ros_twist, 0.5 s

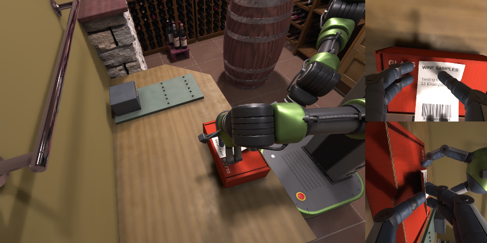R 521 4 917, 95 9 -29, 29 -1 96, 0, tips 0 -8 144, 12 7 146, -12 6 146. L 606 27 902, 4 -1 -100, -5 -100 1, 39, tips 0 28 146, 12 -28 147, -12 -28 147. Base. Camera 750 266 1410, -8 -61 -78, -95 28 -12

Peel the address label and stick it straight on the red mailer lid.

right_twist: {linear: {x: 0.003, y: 0.001, z: 0.008}, angular: {x: 0.00, y: 0.00, z: 0.00}}
right_gripper: {position: 0.034}
right_thumb: {thumb_x: 0.000, thumb_y: -0.044, thumb_z: 0.003}
right_index: {index_x: 0.000, index_y: 0.028, index_z: 0.002}
right_middle: {middle_x: 0.000, middle_y: 0.030, middle_z: 0.002}
left_twist: {linear: {x: 0.000, y: 0.000, z: 0.000}, angular: {x: 0.00, y: 0.00, z: 0.00}}
left_gripper: {position: 0.043}
left_thumb: {thumb_x: 0.000, thumb_y: 0.003, thumb_z: 0.000}
left_index: {index_x: 0.000, index_y: 0.000, index_z: 0.000}
left_middle: {middle_x: 0.000, middle_y: 0.000, middle_z: 0.002}
cmd_vel: {linear: {x: 0.000, y: 0.000}, angular: {z: 0.000}}
